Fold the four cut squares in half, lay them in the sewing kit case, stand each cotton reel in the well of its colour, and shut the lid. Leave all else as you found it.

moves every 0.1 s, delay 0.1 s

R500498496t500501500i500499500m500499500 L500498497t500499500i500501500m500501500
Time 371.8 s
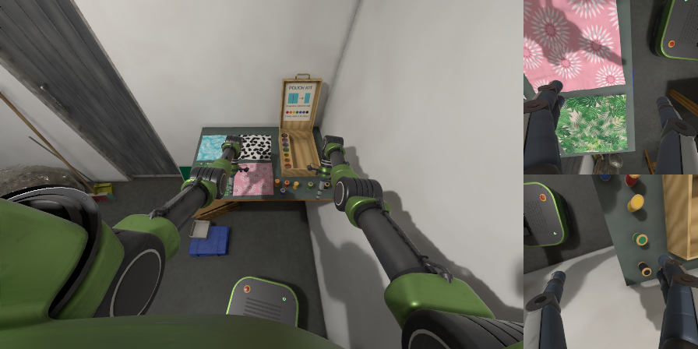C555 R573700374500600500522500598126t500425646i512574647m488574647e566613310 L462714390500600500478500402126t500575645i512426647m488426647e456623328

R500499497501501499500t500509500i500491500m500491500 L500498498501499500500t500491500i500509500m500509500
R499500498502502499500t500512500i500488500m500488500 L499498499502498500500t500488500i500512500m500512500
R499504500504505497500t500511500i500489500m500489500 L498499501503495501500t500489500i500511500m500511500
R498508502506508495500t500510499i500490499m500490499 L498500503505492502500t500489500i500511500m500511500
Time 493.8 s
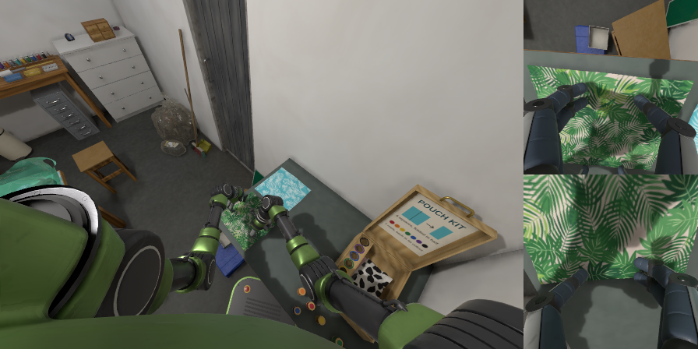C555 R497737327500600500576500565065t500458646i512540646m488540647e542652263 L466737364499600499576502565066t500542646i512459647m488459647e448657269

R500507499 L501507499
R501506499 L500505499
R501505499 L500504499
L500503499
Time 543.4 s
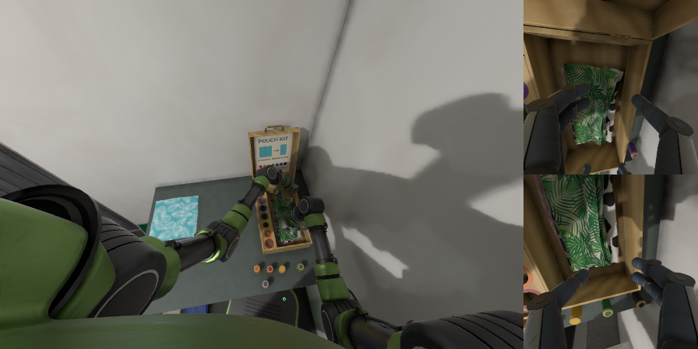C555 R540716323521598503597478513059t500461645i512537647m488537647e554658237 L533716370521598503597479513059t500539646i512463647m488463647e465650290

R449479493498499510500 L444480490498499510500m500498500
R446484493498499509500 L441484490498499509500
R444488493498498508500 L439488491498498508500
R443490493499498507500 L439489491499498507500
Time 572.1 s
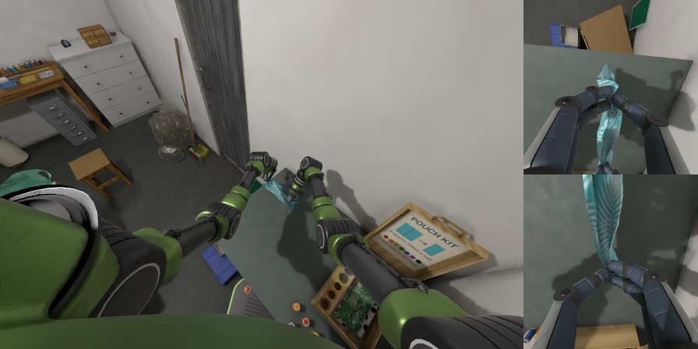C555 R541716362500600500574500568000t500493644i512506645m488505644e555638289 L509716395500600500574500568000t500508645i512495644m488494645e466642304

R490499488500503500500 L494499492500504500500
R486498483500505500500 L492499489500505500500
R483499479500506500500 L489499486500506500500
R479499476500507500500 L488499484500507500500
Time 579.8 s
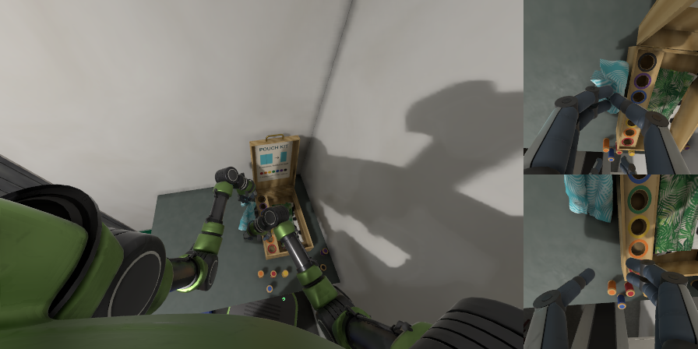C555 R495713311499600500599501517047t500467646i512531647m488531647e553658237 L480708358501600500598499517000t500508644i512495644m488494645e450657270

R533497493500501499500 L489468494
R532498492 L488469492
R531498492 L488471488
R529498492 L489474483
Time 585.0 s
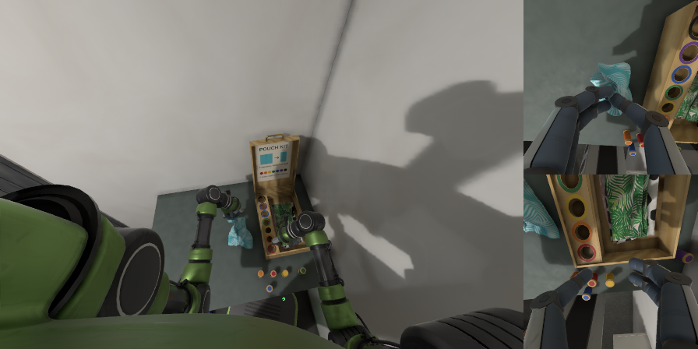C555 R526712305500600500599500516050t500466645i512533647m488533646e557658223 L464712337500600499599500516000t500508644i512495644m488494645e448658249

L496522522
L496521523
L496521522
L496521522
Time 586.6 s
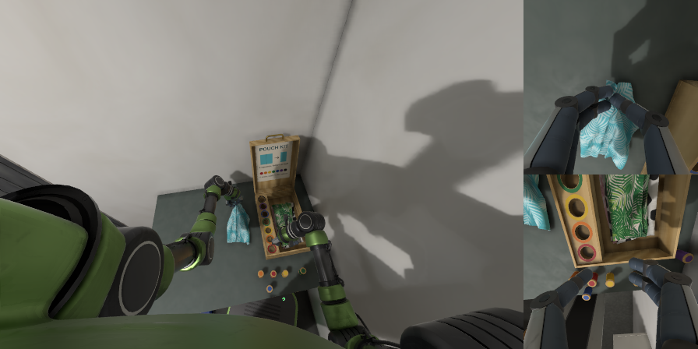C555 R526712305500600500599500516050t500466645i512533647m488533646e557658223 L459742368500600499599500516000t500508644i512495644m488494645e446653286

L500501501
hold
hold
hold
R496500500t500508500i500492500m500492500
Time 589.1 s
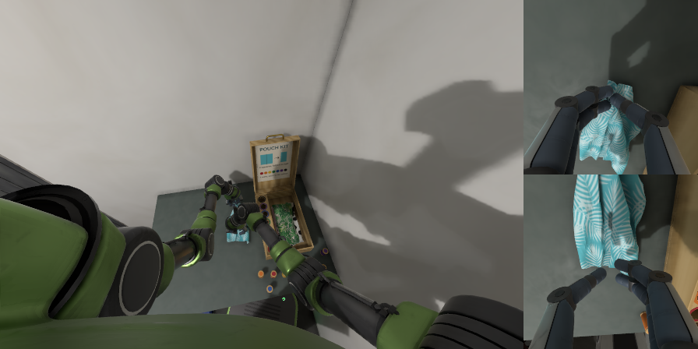C555 R468733324501600499599499516011t500485645i512514647m488514647e533650262 L459743370500600500599500516000t500508644i512495644m488494645e446653287

hold
hold
hold
hold
R500504499
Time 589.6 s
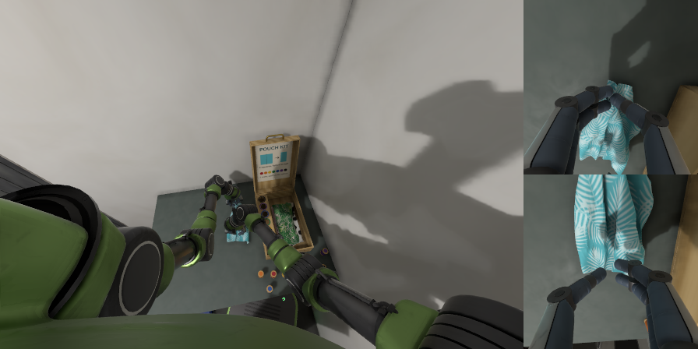C555 R466737325501600500599499516011t500485645i512514647m488514647e532649263 L459743370500600500599500516000t500508644i512495644m488494645e446653287

R500509499
R498516499
R497519499
R498521499
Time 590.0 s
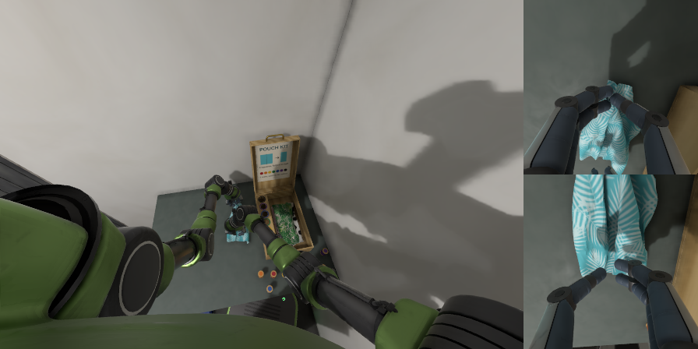C555 R466741325501600500599499516011t500485645i512514647m488514647e530649265 L459743370500600500599500516000t500508644i512495644m488494645e446653287

R499520499
R500517499
R501513499
R501510499
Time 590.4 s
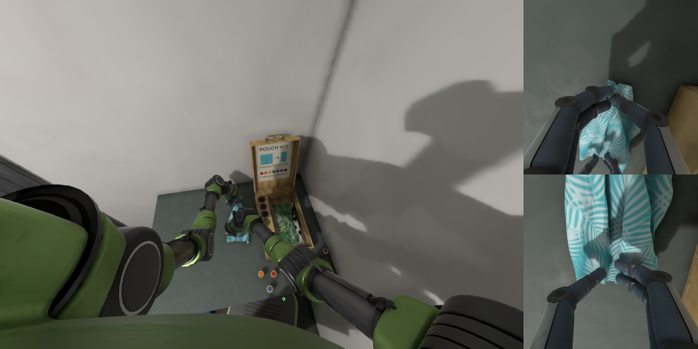C555 R465748325501600500599499516011t500485645i512514647m488514647e527645269 L459743370500600500599500516000t500508644i512495644m488494645e446653287

R501508498
hold
hold
hold
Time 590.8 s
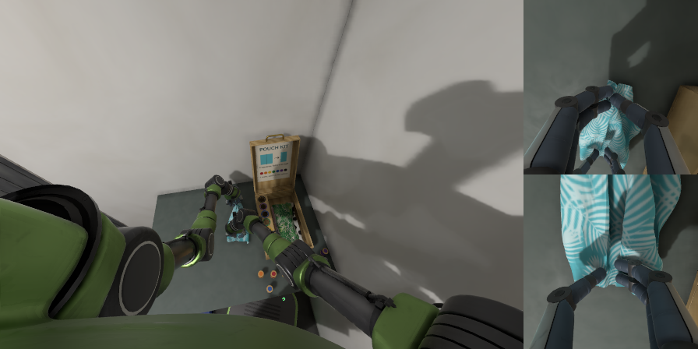C555 R465750325501600500599499516011t500485645i512514647m488514647e525643272 L459743370500600500599500516000t500508644i512495644m488494645e446653287

hold
R501501499
R501502499
hold
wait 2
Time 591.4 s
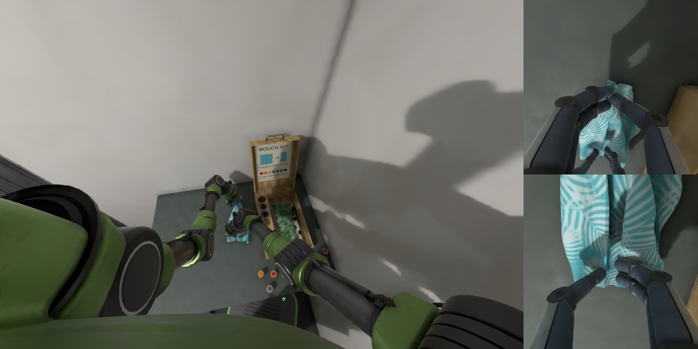C555 R465750325501600500599499516011t500485645i512513647m488514646e524643273 L459743370500600500599500516000t500508644i512495644m488494645e446653288

Ri500501500
hold
hold
Rt500494500i500509500m500509500
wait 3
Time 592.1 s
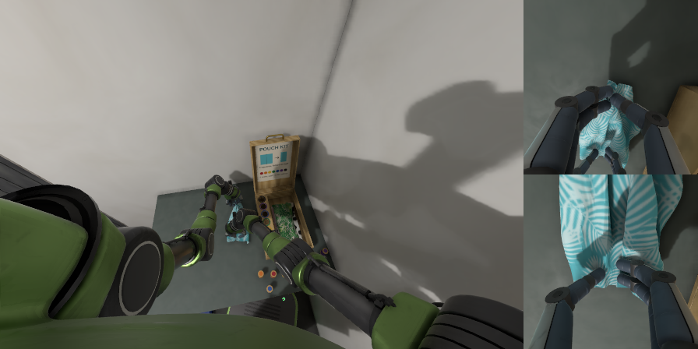C555 R465751325501600500599499516017t500483645i512517646m488517645e524642273 L459743370500600500599500516000t500508644i512495644m488494645e446653288

hold
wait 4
Rt500493501i500511501m500512501
hold
hold
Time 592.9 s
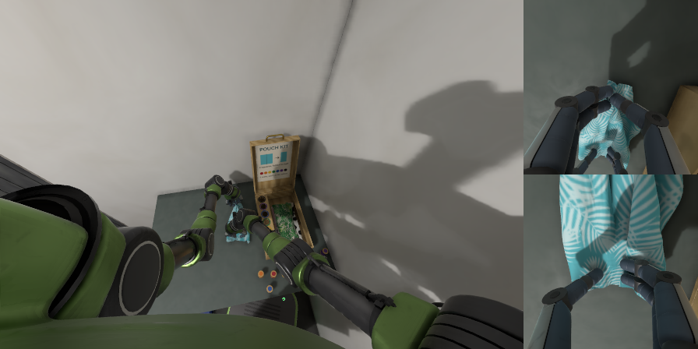C555 R465751325501600500599499516023t500481645i512521646m488521645e524642273 L459743370500600500599500516000t500508644i512495644m488494645e446653288

hold
Rm500504501
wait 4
Ri500513501m500509501
hold
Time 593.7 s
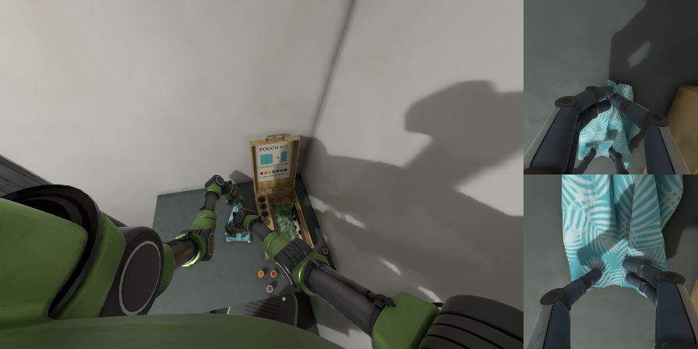C555 R465751325501600500599499516031t500479645i512525645m488528646e524642273 L459743370500600500599500516000t500508644i512495644m488494645e446653288

hold
hold
hold
hold
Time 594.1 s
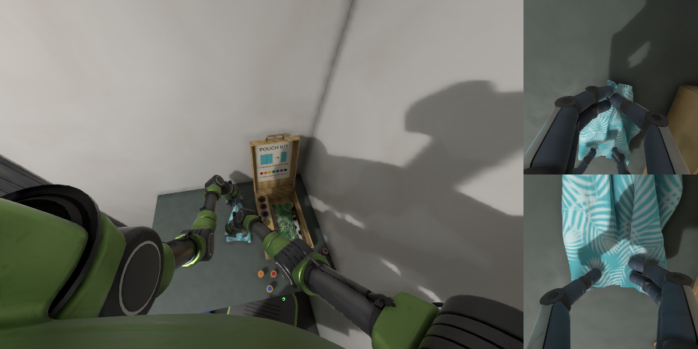C555 R465751325501600500599499516038t500478645i512533646m488534646e524642273 L459743370500600500599500516000t500508644i512495644m488494645e446653288

hold
hold
hold
Ri500512501m500511500
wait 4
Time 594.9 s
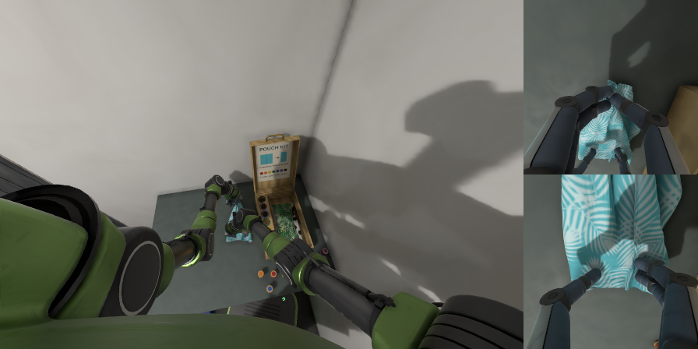C555 R465751325501600500599499516046t500478645i512540646m488542646e524642273 L459743370500600500599500516000t500508644i512495644m488494645e446653288

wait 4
Ri500511500m500508500
hold
hold
hold
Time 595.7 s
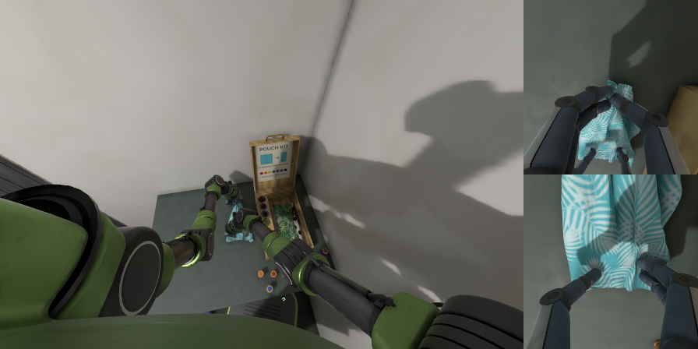C555 R465751325501600500599499516053t500478645i512545646m488550646e524642273 L459743370500600500599500516000t500508644i512495644m488494645e446653288

hold
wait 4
Ri500493500m500489500
hold
hold
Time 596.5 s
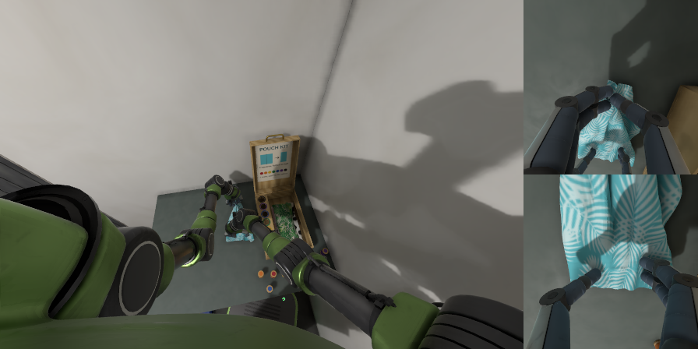C555 R465751325501600500599499516053t500478645i512547646m488548646e524642273 L459743370500600500599500516000t500508644i512495644m488494645e446653288

hold
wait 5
Ri500489500m500491500
hold
hold
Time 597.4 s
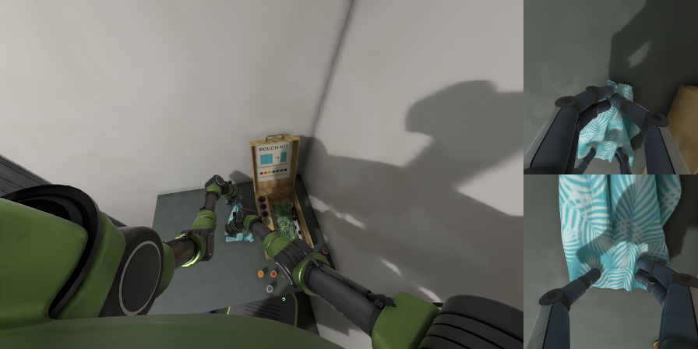C555 R465751325501600500599499516047t500477645i512542646m488541646e524643273 L459743370500600500599500516000t500508644i512495644m488494645e446653288

hold
hold
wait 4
Ri500490500m500489500
hold
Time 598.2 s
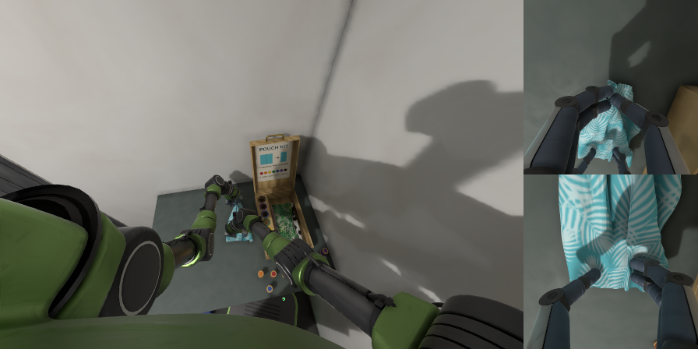C555 R465751325501600500599499516041t500477645i512535646m488536646e524643273 L459743370500600500599500516000t500508644i512495644m488494645e446653288

hold
hold
hold
hold
hold
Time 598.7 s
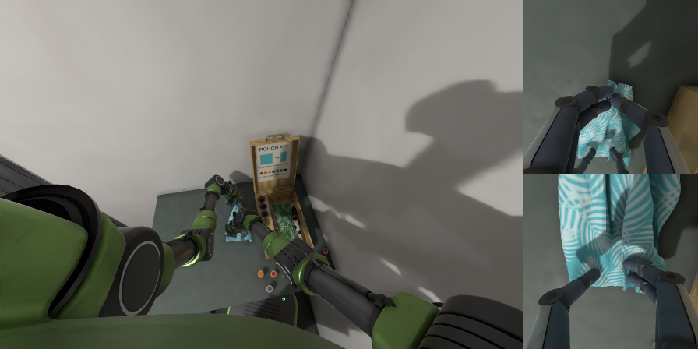C555 R465750325501600500599499516034t500477645i512526646m488531647e524642273 L459743370500600500599500516000t500508644i512495644m488494645e446653288

hold
hold
Ri500491500m500486499
hold
Rm500486500
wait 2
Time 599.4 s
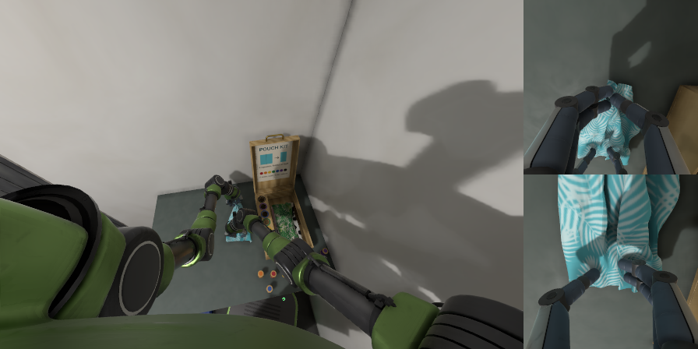C555 R465750326501600500599499516029t500476645i512518647m488526648e523642273 L459743370500600500599500516000t500508644i512495644m488494645e446653288

hold
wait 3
Ri500514500m500508498
hold
Ri500513500m500507499
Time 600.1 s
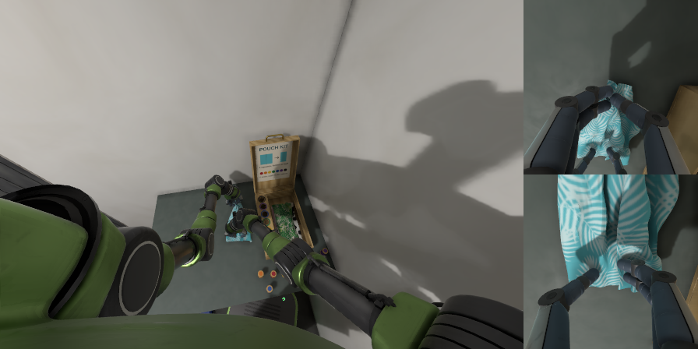C555 R465750326502600500599498516030t500475645i512519647m488526648e523642273 L459743370500600500599500516000t500508644i512495644m488494645e446653288

hold
hold
hold
hold
hold
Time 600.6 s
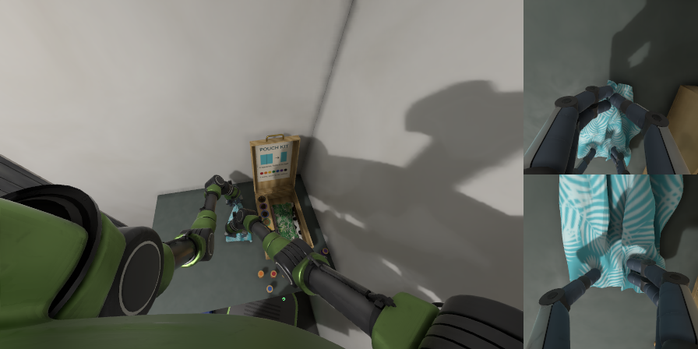C555 R465750325501600500599499516036t500477645i512530646m488531646e524642273 L459743370500600500599500516000t500508644i512495644m488494645e446653288

hold
Ri500514500m500513500
hold
hold
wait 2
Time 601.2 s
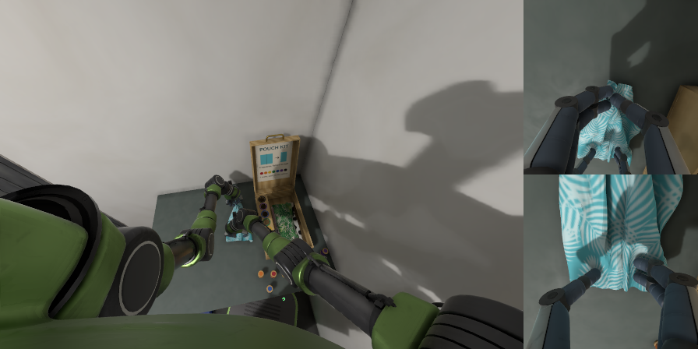C555 R465751325501600500599499516047t500477645i512541646m488541646e524642273 L459743370500600500599500516000t500508644i512495644m488494645e446653288

hold
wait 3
Ri500511500m500511500
hold
hold
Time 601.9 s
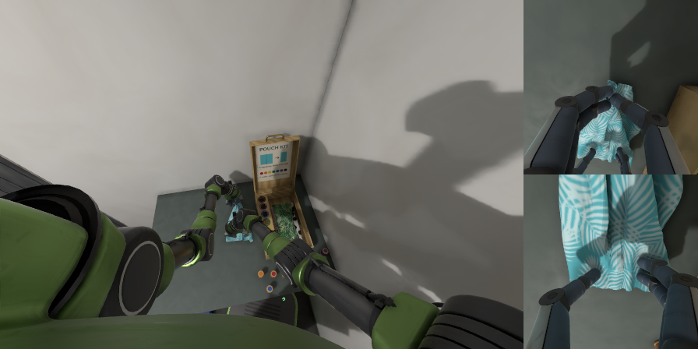C555 R465751325500600500599500516053t500477645i512547647m488547647e524643273 L459743370500600500599500516000t500508644i512495644m488494645e446653288

Rm500505500
hold
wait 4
R502499498
R502496498
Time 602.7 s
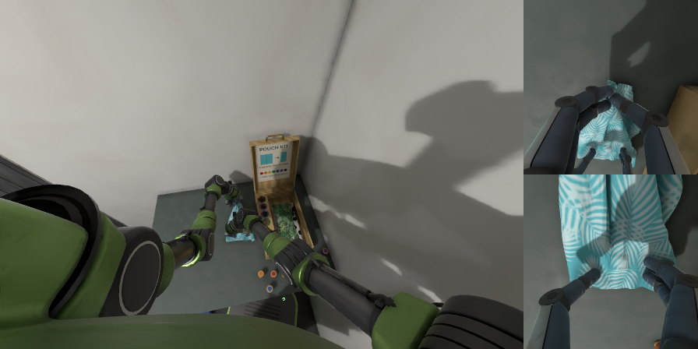C555 R465751325500600500599500516059t500477645i512554646m488553647e524643273 L459743370500600500599500516000t500508644i512495644m488494645e446653288

R504494498
R505492498
R505494498
hold
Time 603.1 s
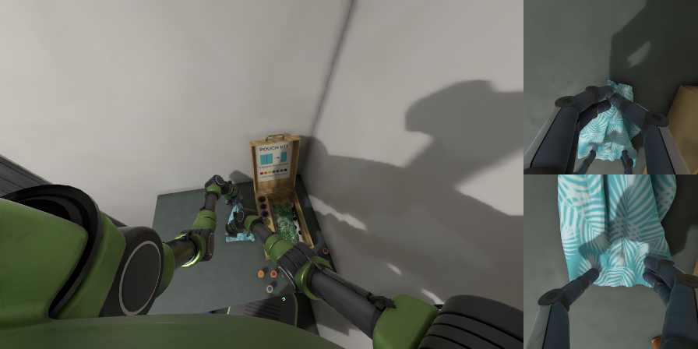C555 R466749325501600500599499516062t500475645i512554646m488554647e526645270 L459743370500600500599500516000t500508644i512495644m488494645e446653287

hold
hold
hold
R501499499i500481500m500481500
Ri500479500m500478500
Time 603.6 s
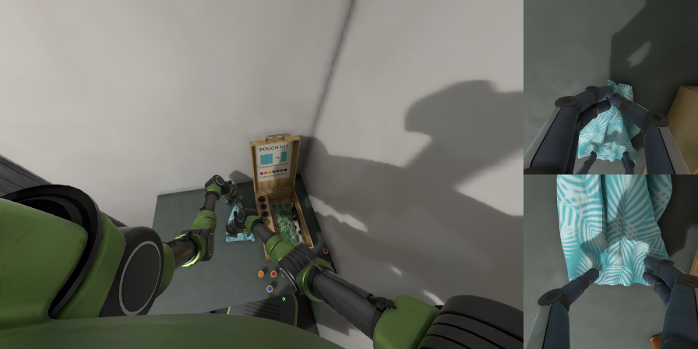C555 R466749325501600500599499516061t500475646i512553646m488553647e527645269 L459743370500600500599500516000t500508644i512495644m488494645e446653287

Ri500480500m500480500
Ri500484500m500484500
hold
hold
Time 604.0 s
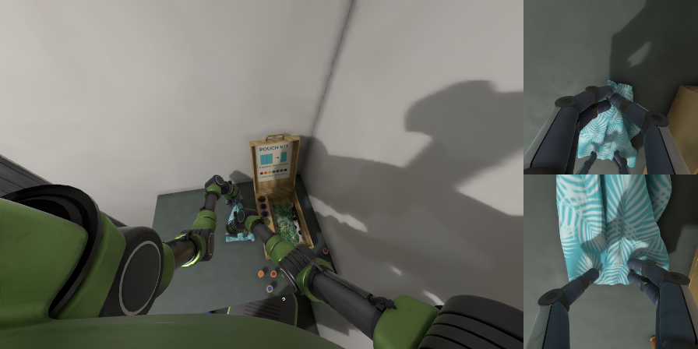C555 R466749325501600500599499516039t500475646i512531647m488531647e527645269 L459743370500600500599500516000t500508644i512495644m488494645e446653287

hold
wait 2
R504500499
R506501499
R506503498
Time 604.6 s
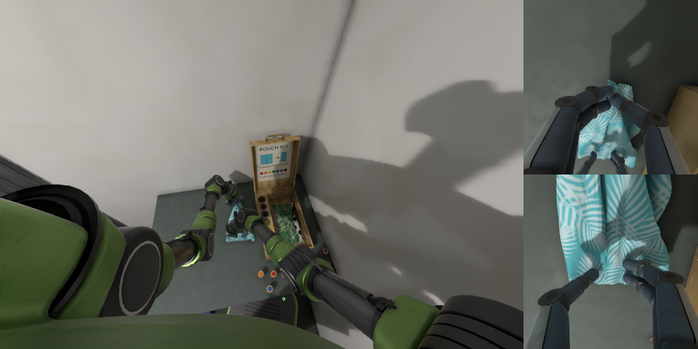C555 R467749325501600500599499516033t500475646i512525647m488524647e527646269 L459743370500600500599500516000t500508644i512495644m488494645e446653287

R504504498
R502505498
R501504499
hold
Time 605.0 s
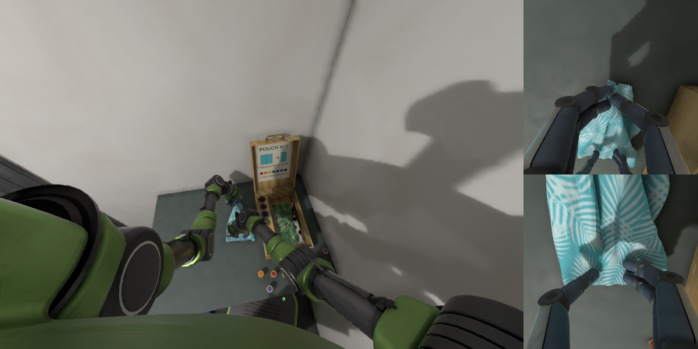C555 R468750325501600500599499516033t500475646i512525647m488524647e527646270 L459743370500600500599500516000t500508644i512495644m488494645e446653287

R501501499
hold
hold
Rt500504500i500495500m500495500
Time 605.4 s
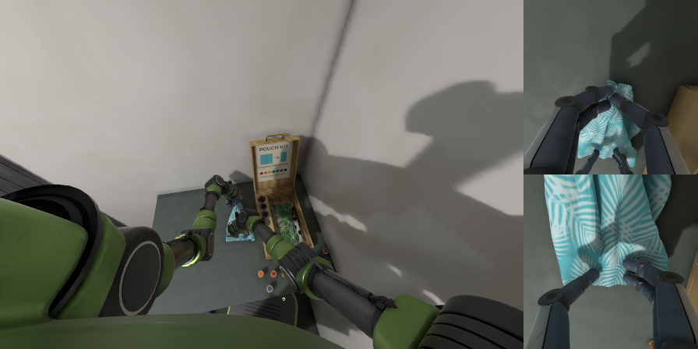C555 R468750325501600500599499516033t500475645i512525647m488525647e527645271 L459743370500600500599500516000t500508644i512495644m488494645e446653288

hold
hold
hold
hold
hold
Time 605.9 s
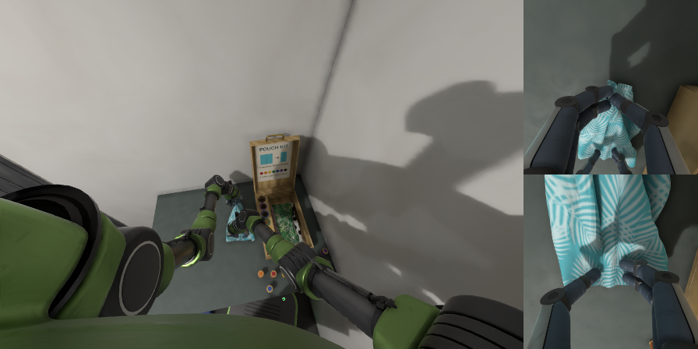C555 R468750325501600500599499516027t500478646i512520646m488524647e527645271 L459743370500600500599500516000t500508644i512495644m488494645e446653288

hold
hold
hold
Rt500507500i500495500m500491499
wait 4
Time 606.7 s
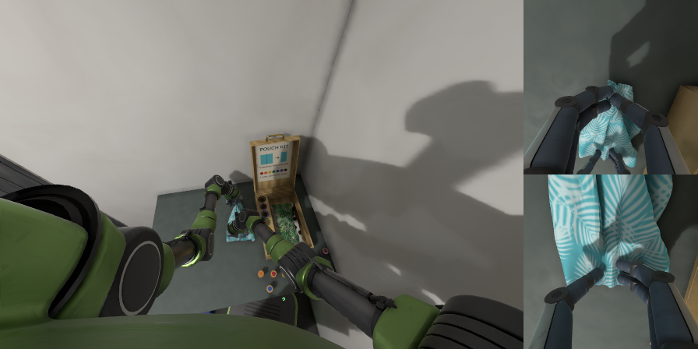C555 R468750325500600500599500516017t500481646i512515646m488516646e527645271 L459743370500600500599500516000t500508644i512495644m488494645e446653288

hold
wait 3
Rt500508499i500495500m500495500
hold
hold
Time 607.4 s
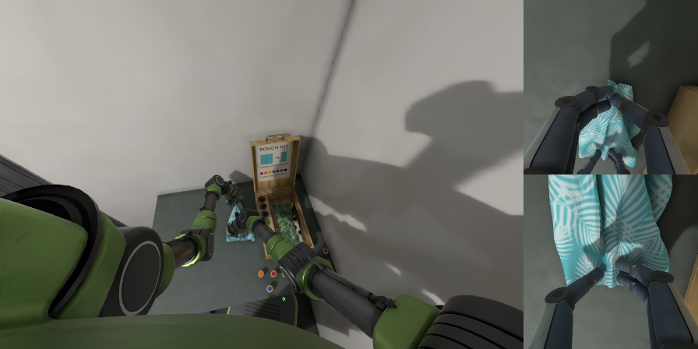C555 R468750325500600500599500516015t500483646i512514647m488514646e527645271 L459743370500600500599500516000t500508644i512495644m488494645e446653288

hold
hold
Rt500502500
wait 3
R502499498
R501497498
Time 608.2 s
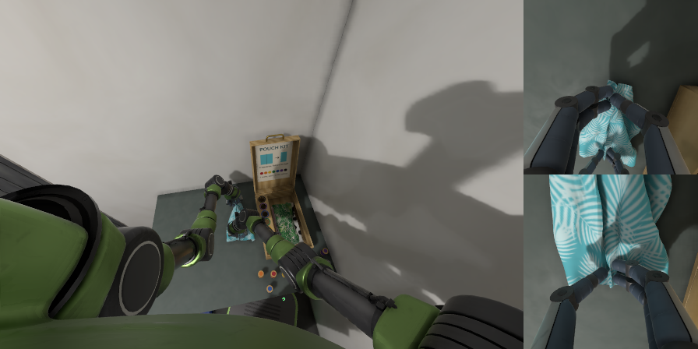C555 R468750325500600500599500516006t500487646i512510646m488510646e527645271 L459743370500600500599500516000t500508644i512495644m488494645e446653288

R500496498
R500495498
R500496498
hold
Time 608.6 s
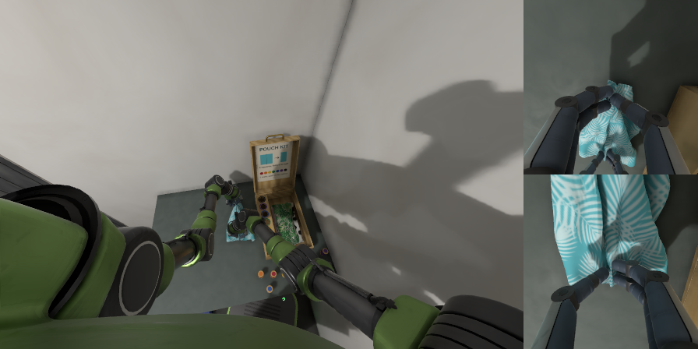C555 R468749325501600500599499516004t500489646i512510646m488510646e527646269 L459743370500600500599500516000t500508644i512495644m488494645e446653287

hold
hold
Rt500487500i500513500m500513500
hold
hold
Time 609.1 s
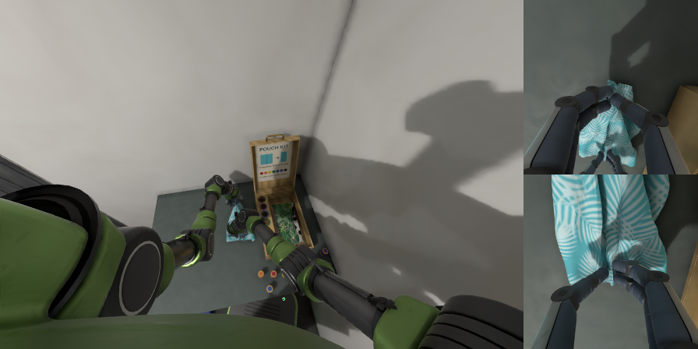C555 R467749325501600500599499516009t500487646i512512646m488512646e528646269 L459743370500600500599500516000t500508644i512495644m488494645e446653287

hold
hold
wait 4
R501501499
R501503499
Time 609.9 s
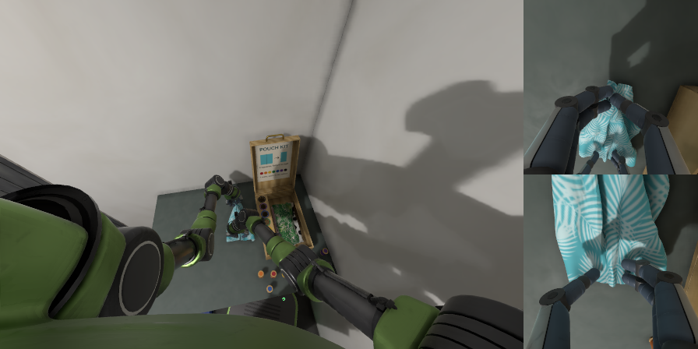C555 R467749325501600500599499516030t500476646i512523646m488523646e528646269 L459743370500600500599500516000t500508644i512495644m488494645e446653287

R501504499
R501504499
hold
hold
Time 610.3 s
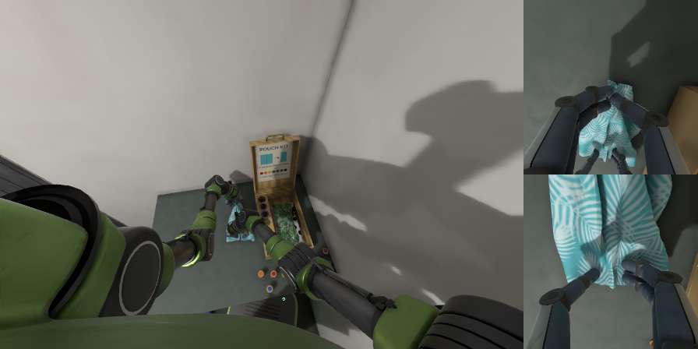C555 R467750325501600500599499516030t500476646i512523646m488523646e527645270 L459743370500600500599500516000t500508644i512495644m488494645e446653287

hold
hold
Rt500504500i500495500m500495500
hold
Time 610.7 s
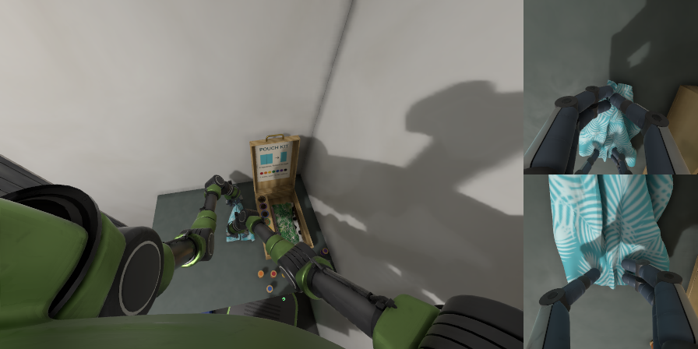C555 R467750325500600500599500516029t500477645i512523646m488523646e527645271 L459743370500600500599500516000t500508644i512495644m488494645e446653288

hold
hold
Rt500503500
hold
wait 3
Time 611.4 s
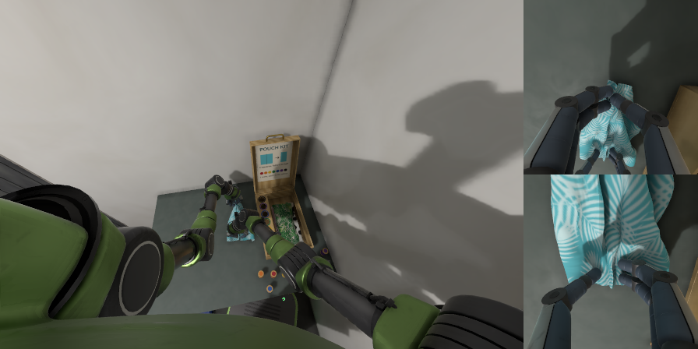C555 R467750325500600500599500516023t500478646i512518646m488518646e527645271 L459743370500600500599500516000t500508644i512495644m488494645e446653288

Rt500508499i500495500m500495500
hold
hold
Rt500504500
hold
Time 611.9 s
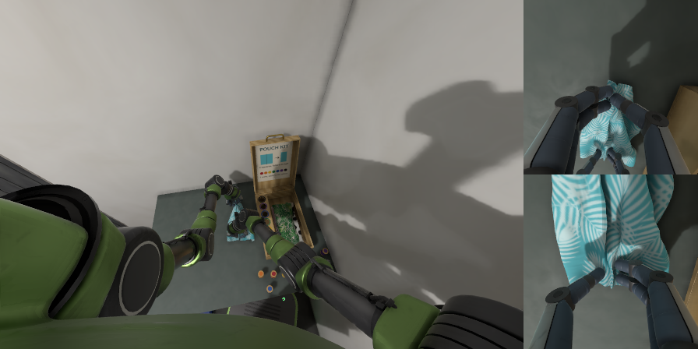C555 R467750325500600500599500516013t500483646i512514646m488513646e527645271 L459743370500600500599500516000t500508644i512495644m488494645e446653288

hold
hold
hold
hold
Rt500506499i500496500m500496500
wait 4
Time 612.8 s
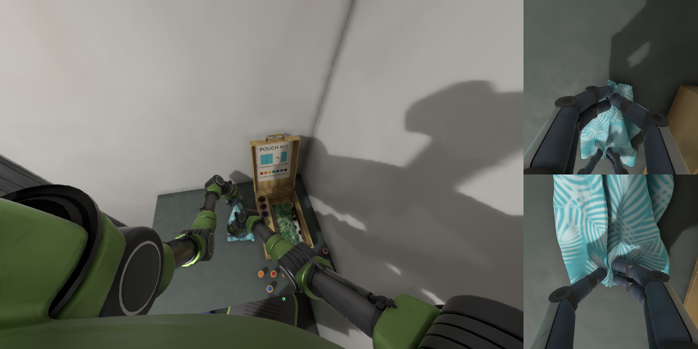C555 R467750325500600500599500516006t500487646i512510646m488510646e527645271 L459743370500600500599500516000t500508644i512495644m488494645e446653288

hold
Rt500502500
hold
hold
Rt500507498i500495498m500495498
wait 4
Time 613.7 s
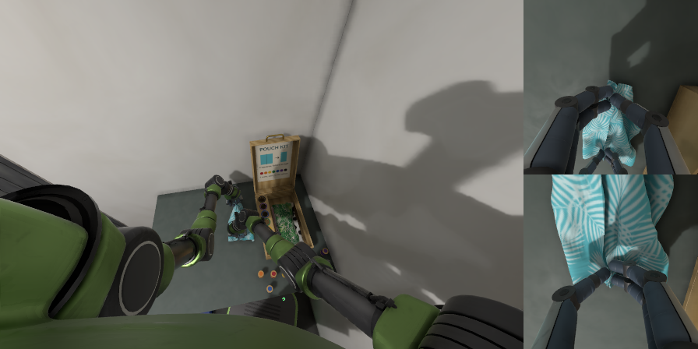C555 R467750325500600500599500516000t500491645i512506645m488507645e527645271 L459743370500600500599500516000t500508644i512495644m488494645e446653288

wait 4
R501500498
R501499498
R501496498
R501493499500500501500
R501490499 L501498498
R501488499 L501497497
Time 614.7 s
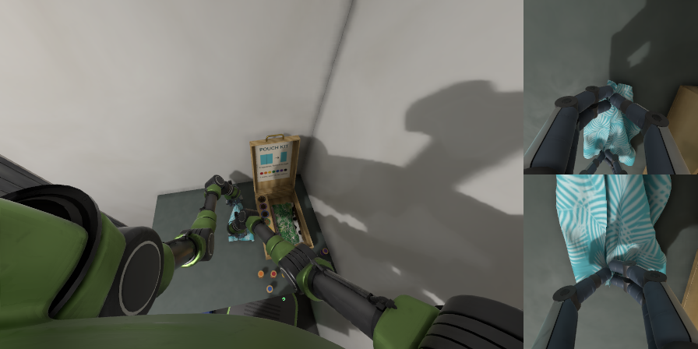C555 R467749325500600500599500516000t500492645i512506645m488506645e527645270 L459743370500600500599500516000t500508644i512495644m488494645e446653287

R501488499 L501497497
R501488498 L501496498
R500488499 L501495498
R500487499 L501494498
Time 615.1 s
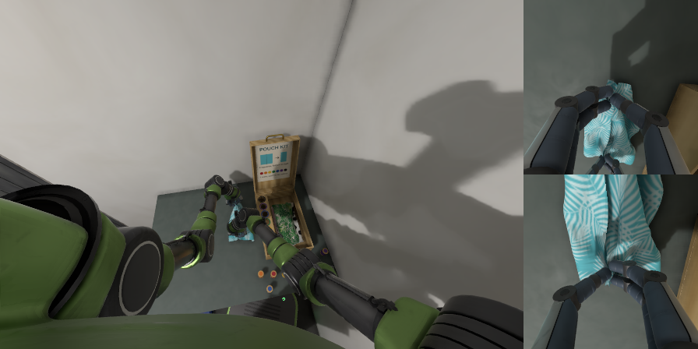C555 R467746325500600500599500516000t500492645i512506645m488506645e529647267 L459742369500600500599500516000t500508644i512495644m488494645e446653287

R500487499 L501493498
R501487499 L501492498
R500487499 L501491498
R501488499 L501491497
